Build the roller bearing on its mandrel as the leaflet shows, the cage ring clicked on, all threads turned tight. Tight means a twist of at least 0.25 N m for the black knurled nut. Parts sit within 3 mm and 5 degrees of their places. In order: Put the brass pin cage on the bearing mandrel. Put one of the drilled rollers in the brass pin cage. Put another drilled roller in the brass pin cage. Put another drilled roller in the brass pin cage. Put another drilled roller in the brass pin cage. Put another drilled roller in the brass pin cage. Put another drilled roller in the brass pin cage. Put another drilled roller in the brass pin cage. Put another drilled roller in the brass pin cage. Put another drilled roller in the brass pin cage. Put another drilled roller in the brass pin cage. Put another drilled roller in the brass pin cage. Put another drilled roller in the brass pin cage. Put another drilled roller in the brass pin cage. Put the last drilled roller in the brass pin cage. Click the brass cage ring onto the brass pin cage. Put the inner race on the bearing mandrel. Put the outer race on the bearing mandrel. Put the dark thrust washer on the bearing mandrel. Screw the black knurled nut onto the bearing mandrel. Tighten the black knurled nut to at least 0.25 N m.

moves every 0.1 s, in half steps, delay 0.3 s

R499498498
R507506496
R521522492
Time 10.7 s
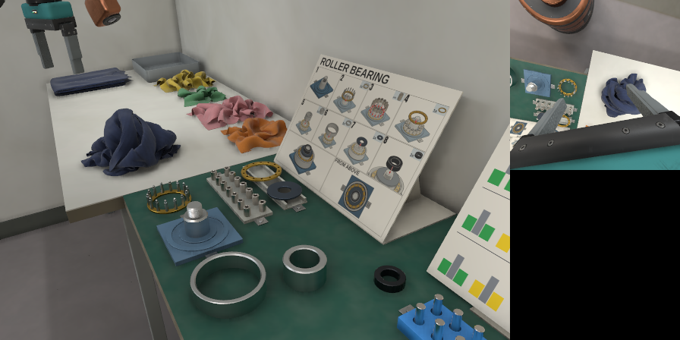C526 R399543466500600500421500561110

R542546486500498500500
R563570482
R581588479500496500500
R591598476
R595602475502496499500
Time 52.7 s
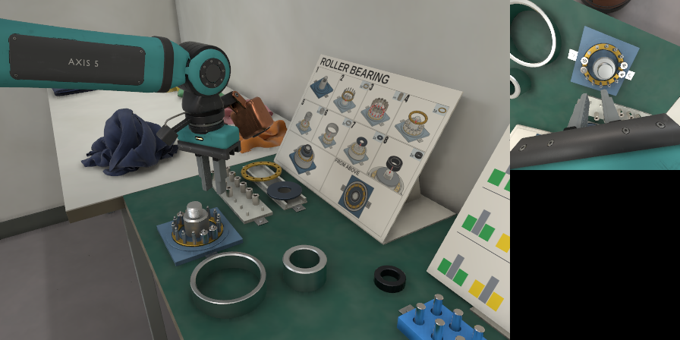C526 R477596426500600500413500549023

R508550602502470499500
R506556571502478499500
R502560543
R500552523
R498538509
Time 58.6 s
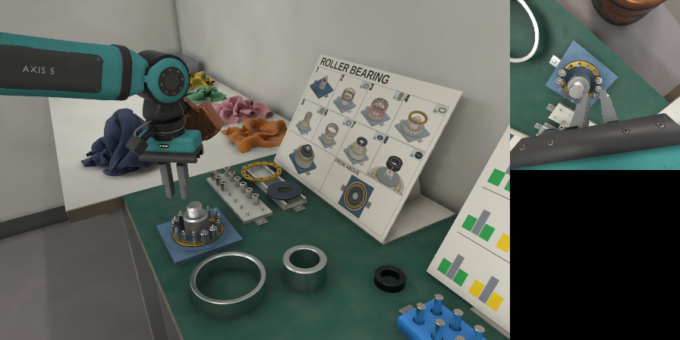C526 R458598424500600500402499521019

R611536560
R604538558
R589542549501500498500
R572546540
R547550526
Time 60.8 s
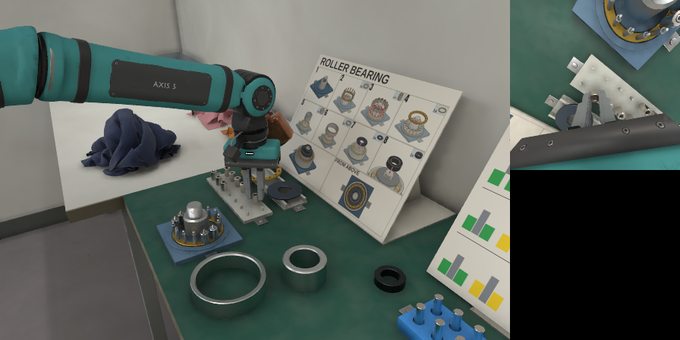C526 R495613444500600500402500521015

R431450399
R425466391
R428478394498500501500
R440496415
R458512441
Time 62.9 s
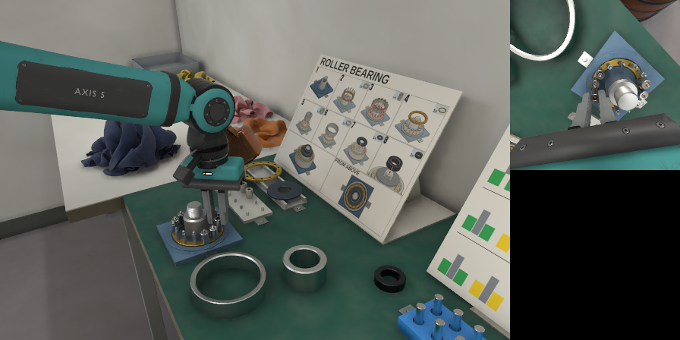C526 R477611417500600500402500522015

hold
hold
R498498499500500500510
R498498499500500500504
hold
hold
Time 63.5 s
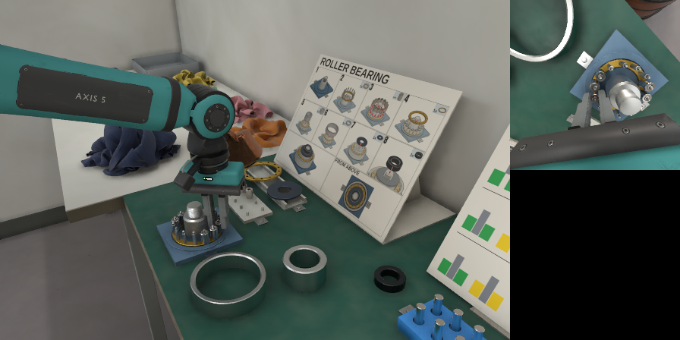C526 R477612417500600500402500522019

R498488501
R498472501
R502450506500496500500
R506432515500492500500
R515432537500486500500
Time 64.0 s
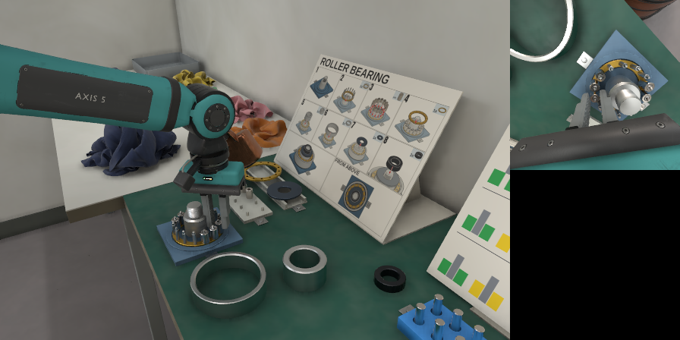C526 R477612417500600500402500522019

R525450564500476500500
R533474586500468500500
R542496602500462500500
R544510610500460500504
R545518612500458500500
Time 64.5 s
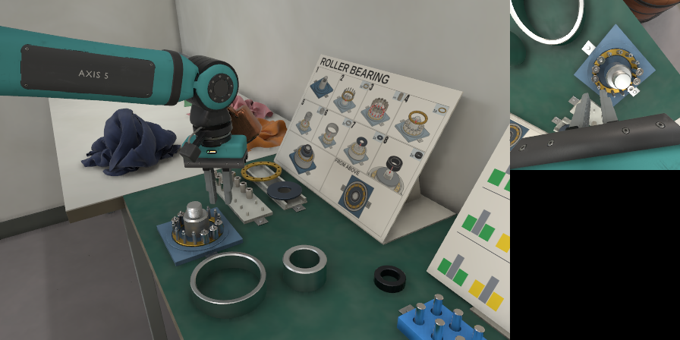C526 R480601424500600500401500513019

R540524603500462500500
R531532585502468499500
R522542560502476499500
R512550536
R506550519502492499500
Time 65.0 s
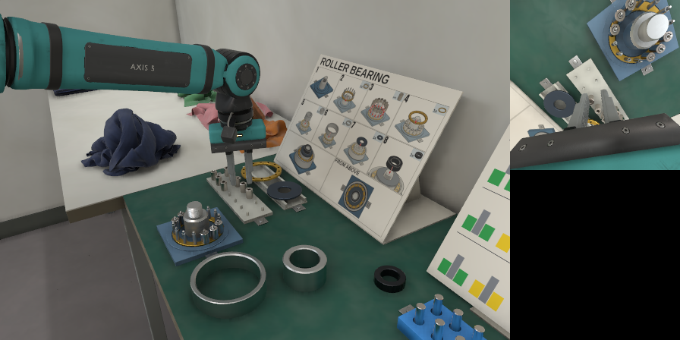C526 R489604445500600500401500485023

R502538508
R499524502
hold
hold
hold
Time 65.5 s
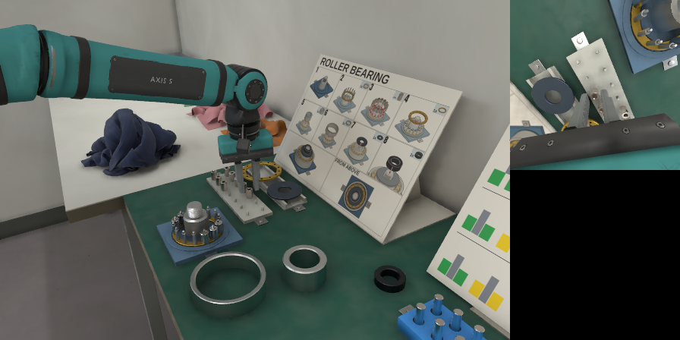C526 R492613451500600501403500477023

hold
R500498500500500500486
hold
hold
R498498499
R498486499499500498500
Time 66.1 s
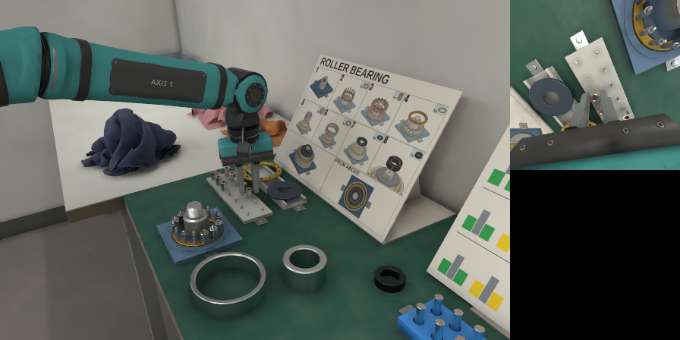C526 R492614451500600501403500477015

R497468497498500499500
R486444487
R469424473
R446420451
R426430430
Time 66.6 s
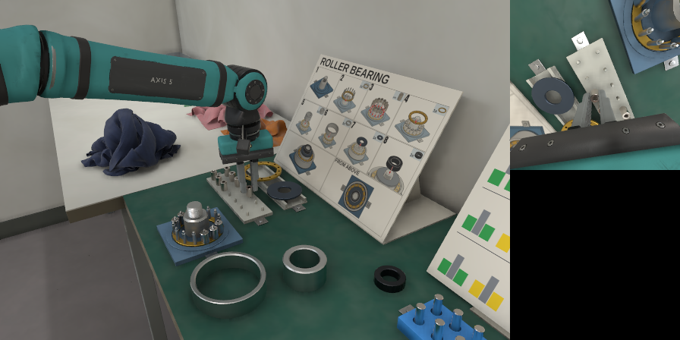C526 R492612451500600500403500477015

R409448414
R403462407
R398470405
R397474403
R400486406
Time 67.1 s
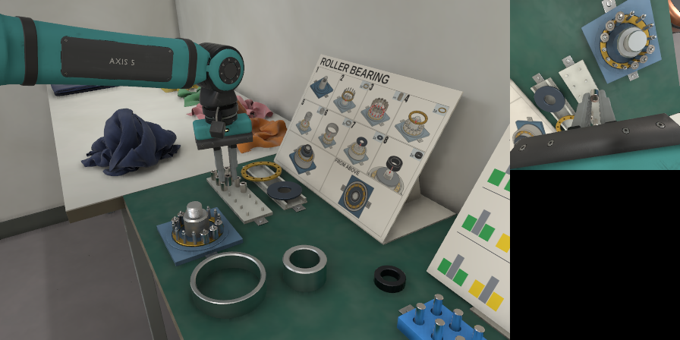C526 R480599440500600500403500477015

R406502413
R426522430
R449538452
R471540473
R487530489
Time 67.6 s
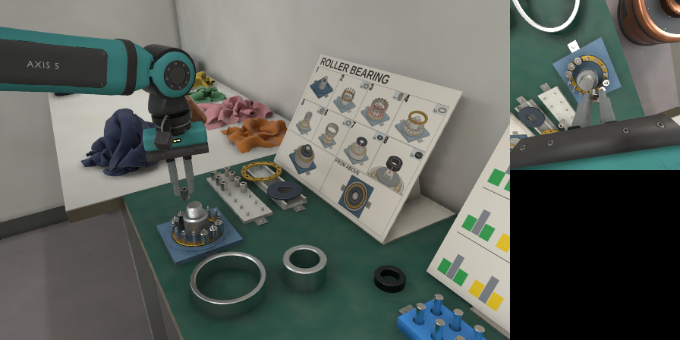C526 R460596421500600500403500477015

R494516495
hold
hold
hold
hold
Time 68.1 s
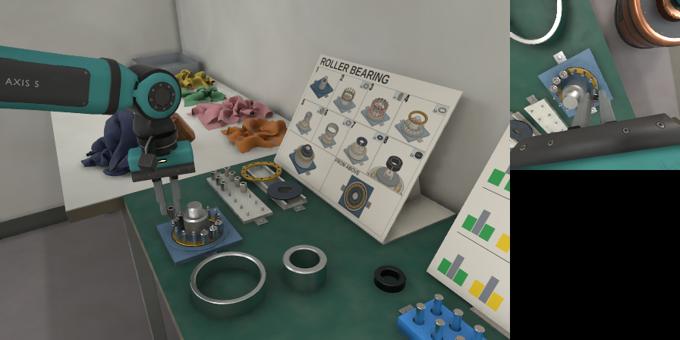C526 R455603417500600499403500477015

R498510499
R498524499502502499500
R498538499
R500544500
R498540499
R499530498
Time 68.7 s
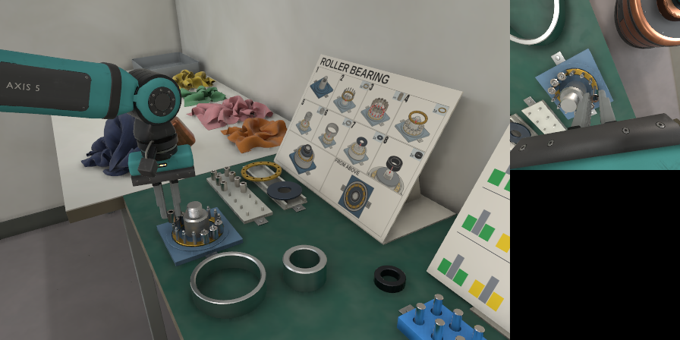C526 R455605417500600500403500477015

R498516499
hold
hold
hold
hold
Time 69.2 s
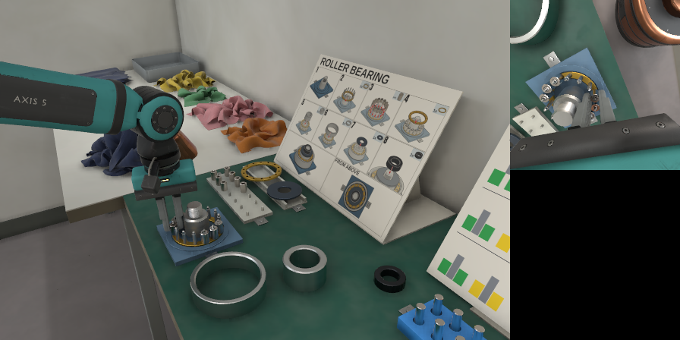C526 R455612417500600500403500478015

R498500499500500500510
R499500498500500500505
hold
R502498501
R500488500
R498468501
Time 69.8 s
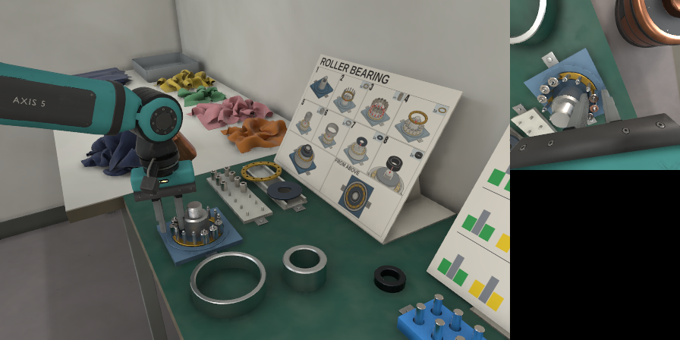C526 R455612417500600500403500477020

R500444506
R504418515
R515414537
R528426563
R540456588
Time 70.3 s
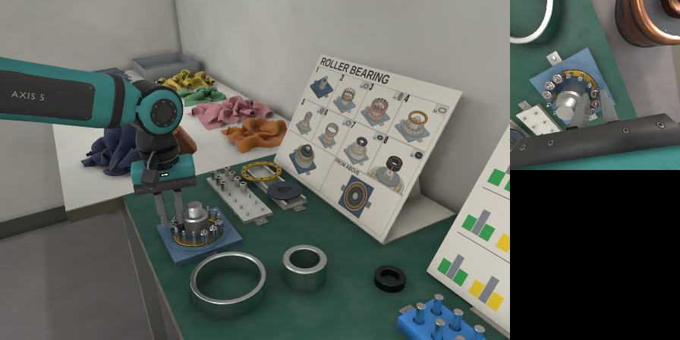C526 R455608417500600500403500478019

R549488607
R554512616500500500503
R555528619
R555536617
R551538612
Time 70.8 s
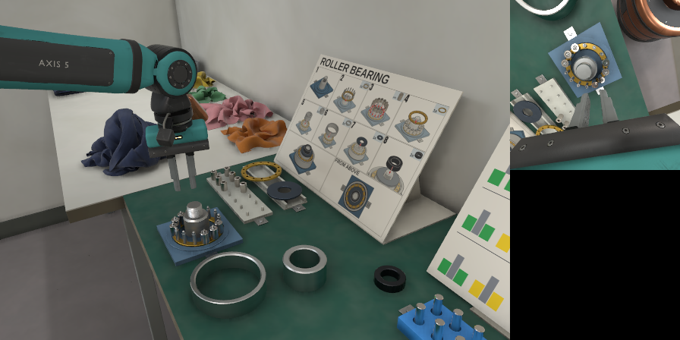C526 R462597432500600500403500478020

R545540599
R538538583
R528540563
R518542541
R511542524
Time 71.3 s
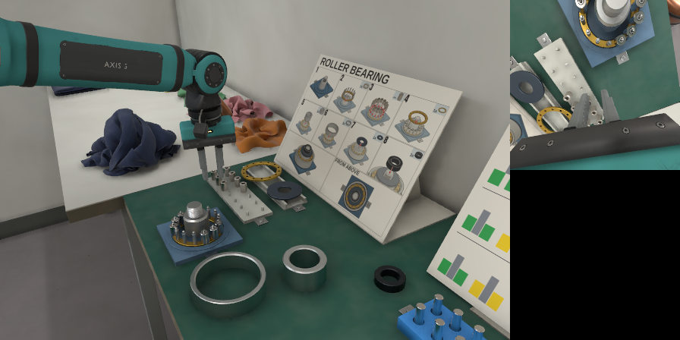C526 R473605454500600500403500478023

R503534512
R501524504
hold
hold
hold
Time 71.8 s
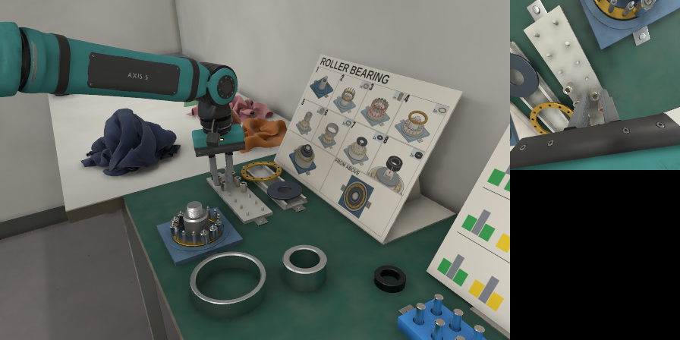C526 R476613461500600500403500478023

hold
R498498499500500500486
hold
hold
hold
R498486499
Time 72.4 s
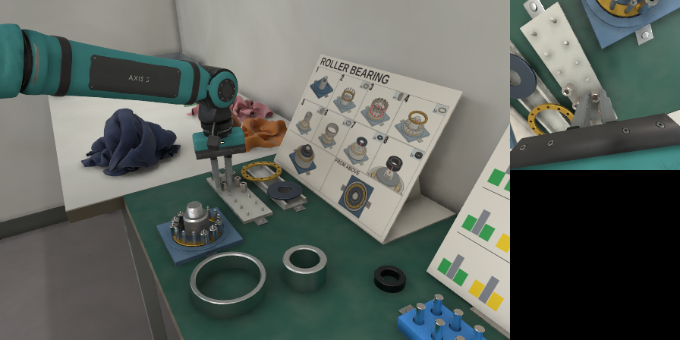C526 R477614462500600500403500477015

R499470496500498500500
R499448484
R499430461
R499428432
R501438402
R501454381
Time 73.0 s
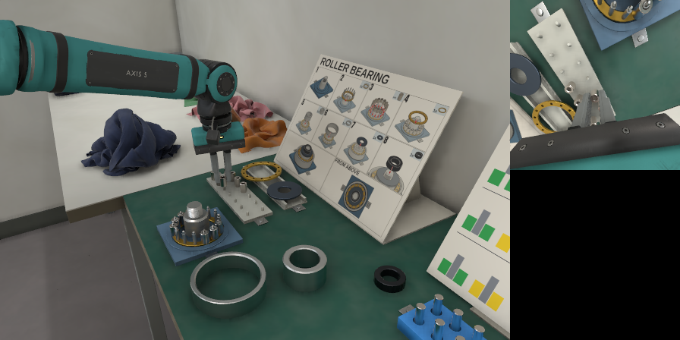C526 R477610461500600500403500477015

R502470370
R500482369
R501494373
R500504392
R500516421
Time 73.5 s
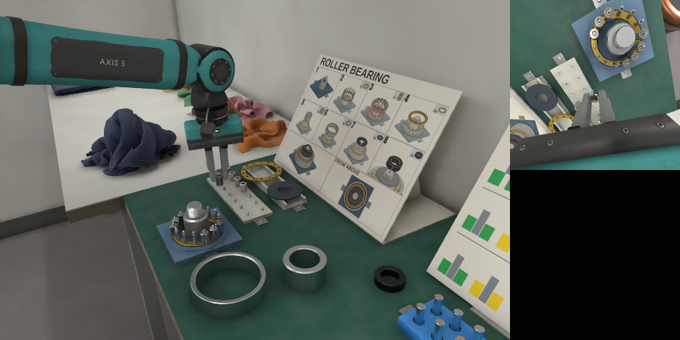C526 R477600440500600501403500477015

R499520452
R498518478
R497510490
hold
hold
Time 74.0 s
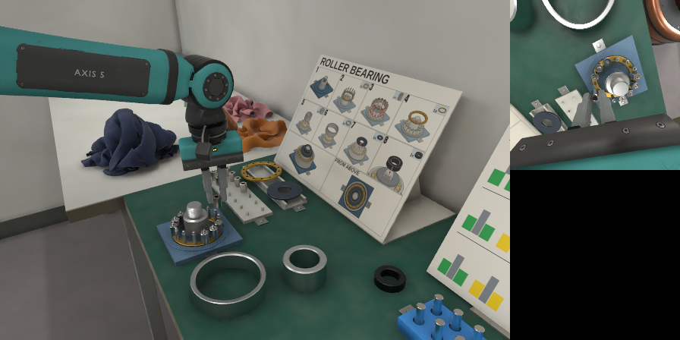C526 R477602423500600500403500477015

R498498499
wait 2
R498510501
R499524502
R499538502
R498544501
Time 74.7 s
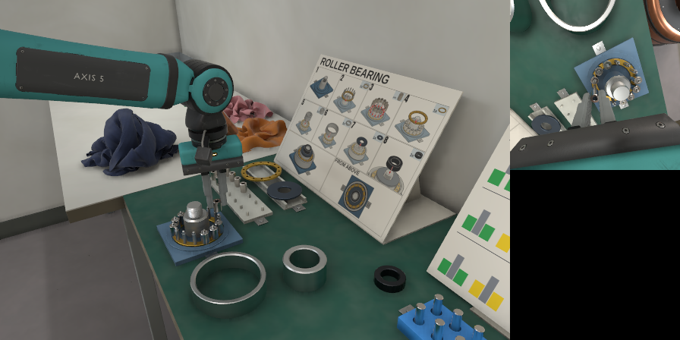C526 R477603422500600500403500477015

R498542501
R498532499
R498520499
R498508499
hold
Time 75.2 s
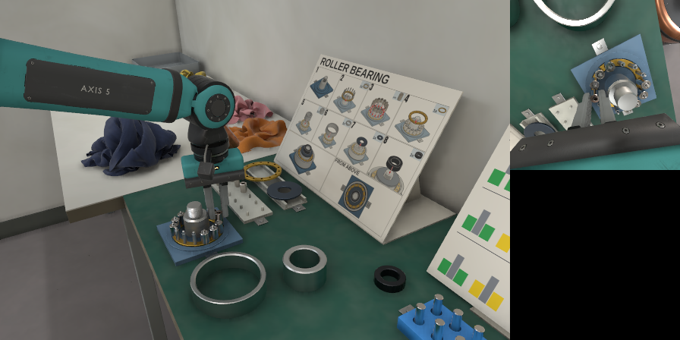C526 R477611422500600500403500477015

hold
hold
R498500501500500500510
R498500501500500500505
R498496499
R498480499
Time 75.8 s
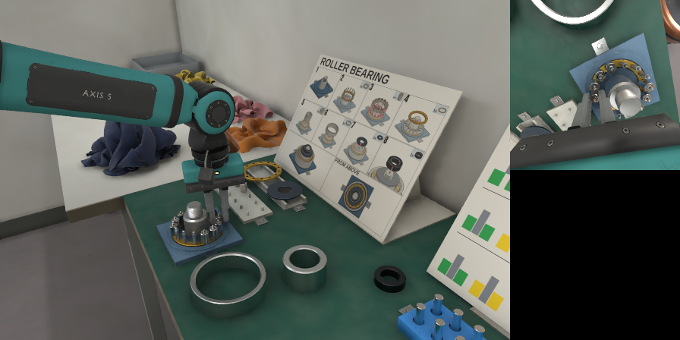C526 R477613422500600500403500477015

R501462504499498498500
R508454527499490498500
R515454554500480500500
R525464586500468500500
R532478611500460500503
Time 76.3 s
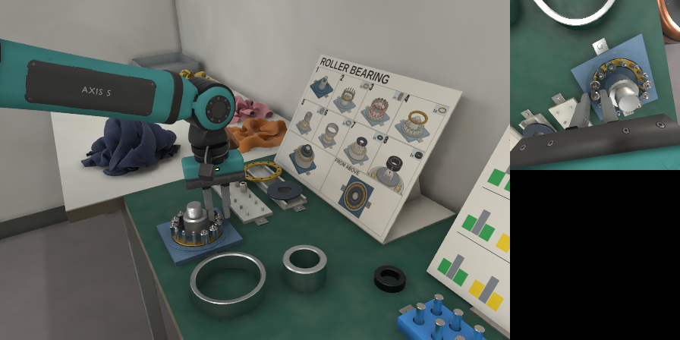C526 R477610423500600500403500476020

R534490625500456500500
R535500629500456500500
R531508616500460500500
R526518597500466500500
R517534568502474499500
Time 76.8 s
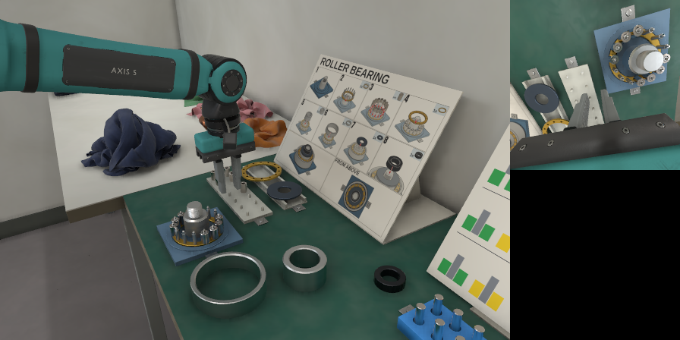C526 R483605441500600500411500454023

R511546545502482499500
R505544524
R501534510
R499518502
hold
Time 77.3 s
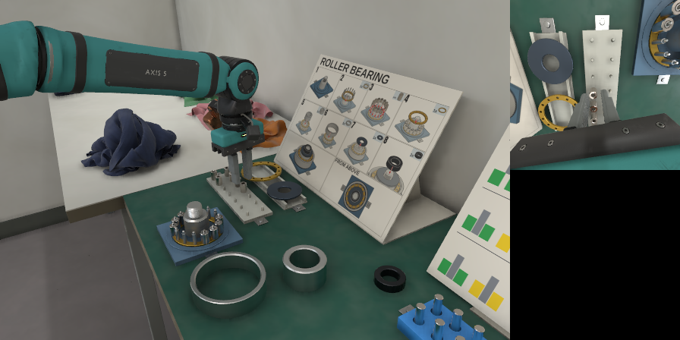C526 R488611458500600500422500437023

hold
hold
hold
R498498501500500500486
hold
hold
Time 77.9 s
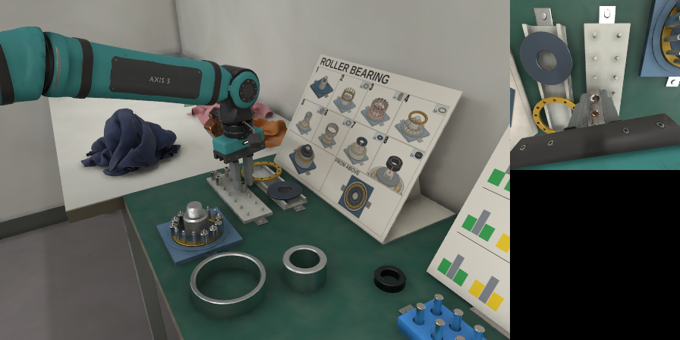C526 R488614458500600500423500436023

hold
R498486499
R497466497
R489442482500502500500
R474420460
R453418432
